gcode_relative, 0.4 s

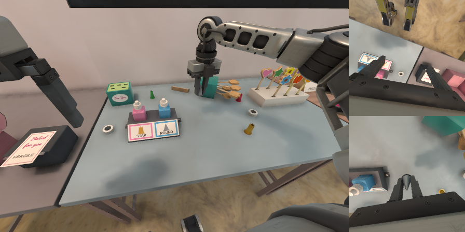R 508 -246 129, 0 0 -100, 6 -100 0, 20. L 290 149 255, 0 0 -100, 0 100 0, 110. Base. Head -16 42. Camera 120 -23 379, 71 -20 -67, -27 -96 0

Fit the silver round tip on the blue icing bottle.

T1 G91 G1 X-7.3 Y89.5 Z35.9 A0.0 B0.0 C0.0 S17.3
